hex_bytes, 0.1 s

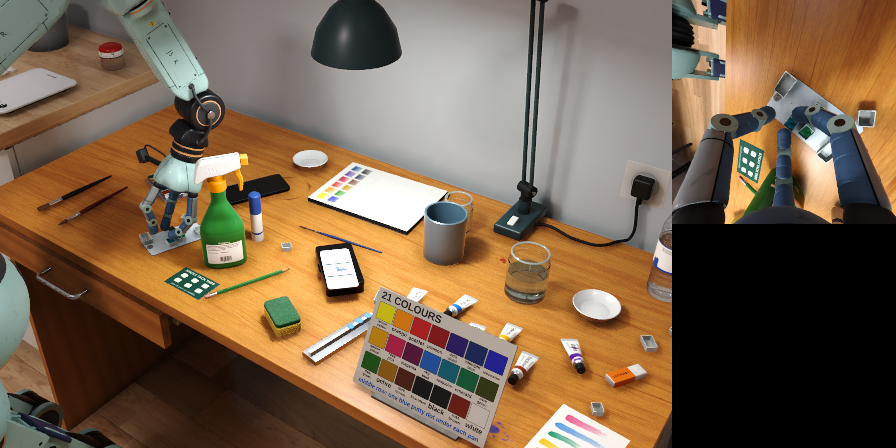R -344 827 1229, -34 91 -23, 75 41 51, 23, tips 0 -20 147, 17 10 146, -17 10 147. Base. Camera 1615, -1 56 83, 100 1 0

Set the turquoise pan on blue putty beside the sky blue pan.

7CB80481A8097F8809D5A800800800800800800800800800800800800
